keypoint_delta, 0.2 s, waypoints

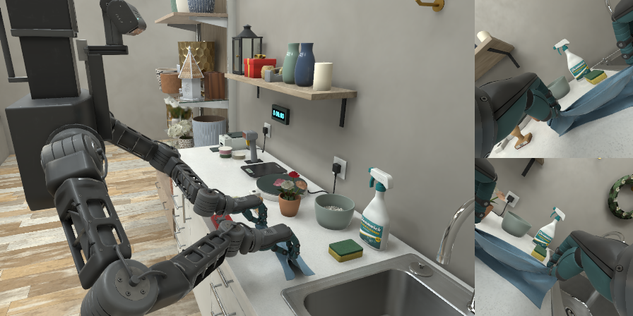R 156 577 825, 54 81 22, 76 -58 30, 0, tips 15 38 124, 22 50 125, 3 46 124, -12 47 122. L 89 578 998, 53 82 20, -77 57 -30, 0, tips 13 -38 125, 21 -49 125, 4 -49 125, -13 -47 122. Base. Camera 1571, 0 33 94, 100 0 0

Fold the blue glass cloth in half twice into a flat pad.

R474525489503499501502499501t504531485i496480490m502494496r500501500 L474525489502500502502499502t506466484i498520490m501509495r500500500 B500500500
